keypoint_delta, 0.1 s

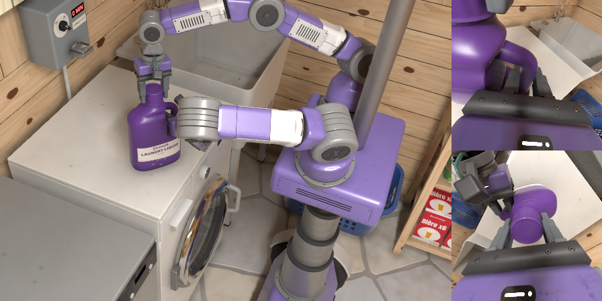R -145 942 1203, 0 100 0, -90 0 -43, 57. L -92 1051 1246, -42 39 82, 89 0 45, 28. Camera 1206, 5 69 72, 100 -7 0

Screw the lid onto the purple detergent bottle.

R499508501498500467502500535 L501500501475501488525501514
